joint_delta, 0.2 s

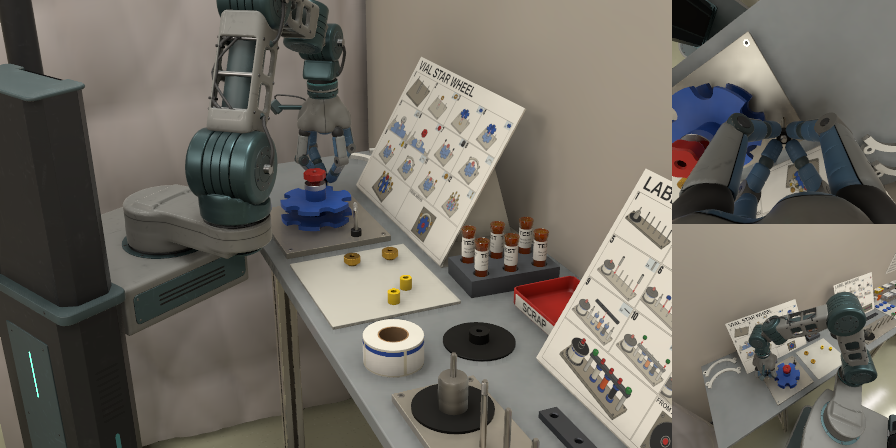R joints 83 -105 19 104 0 57 35, 434 -25 76, 1 0 -100, 97 -24 1, 15, tips 0 -18 156, 17 0 155, 0 16 154, -16 0 155. Torso joints 574. Base. Camera -757 -1177 687, 66 63 -40, 68 -73 -4

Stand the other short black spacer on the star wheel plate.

R501500506504500489500485t500503498i493499497m500496498r507499496
